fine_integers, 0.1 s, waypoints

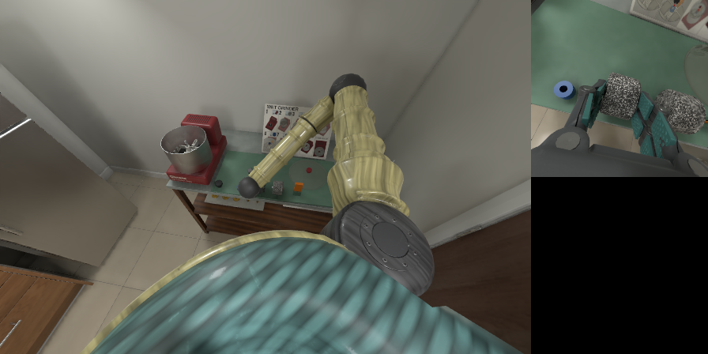R 549 -353 76, 41 -45 -80, -74 -67 0, 52. Base. Head -39 52. Camera 109 -49 839, 47 -39 -79, -64 -77 0
54875,-35348,7638,25158,-11158,8473,5162,0,0,0,-6891,9098

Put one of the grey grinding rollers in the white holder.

57190,-34199,13100,25281,-11115,8416,4178,-4,0,5,-6799,9075
